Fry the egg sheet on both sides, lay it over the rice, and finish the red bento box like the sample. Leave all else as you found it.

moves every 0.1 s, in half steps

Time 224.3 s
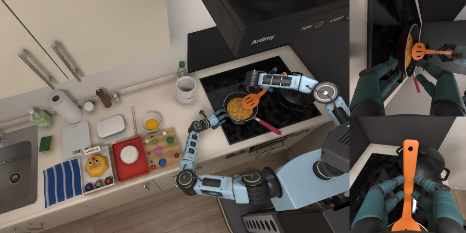C563 R622752425572562530541495409015t518487630i519518631m481515631r481486631e646695371 L554780389579534550529406519039t519527631i519472631m481472631r481527631e500742288

hold
hold
hold
hold
hold
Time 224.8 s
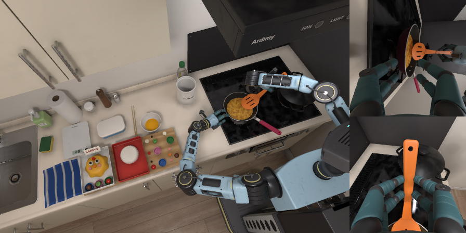C563 R622752425572562530541495409015t518487630i519518631m481515631r481486631e646695371 L554780389579534550529406519039t519527631i519472631m481472631r481527631e500742288

Rm501458469
hold
hold
hold
hold
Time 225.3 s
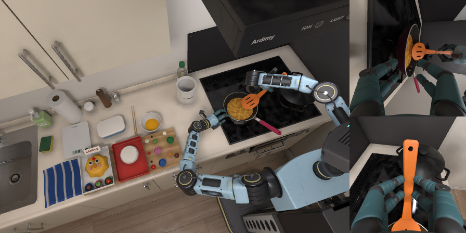C563 R622752425572562530541495409015t518487630i519518631m481515631r481486631e646695371 L554780389579534550529406519039t519527631i519472631m481472631r481527631e500742288

hold
hold
hold
hold
hold
